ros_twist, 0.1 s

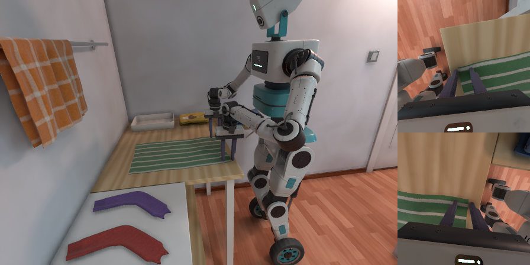R 347 -132 794, 3 7 -100, -100 -2 -4, 38. L 334 148 794, 4 -6 -100, 100 1 4, 36. Base. Camera 536 1018 1322, -7 -92 -40, -99 10 -6

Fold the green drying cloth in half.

right_twist: {linear: {x: 0.008, y: 0.003, z: 0.001}, angular: {x: 0.04, y: -0.01, z: 0.00}}
right_gripper: {position: 0.039}
left_twist: {linear: {x: 0.007, y: -0.002, z: -0.003}, angular: {x: 0.00, y: 0.00, z: 0.00}}
left_gripper: {position: 0.036}
cmd_vel: {linear: {x: 0.000, y: 0.000}, angular: {z: 0.00}}
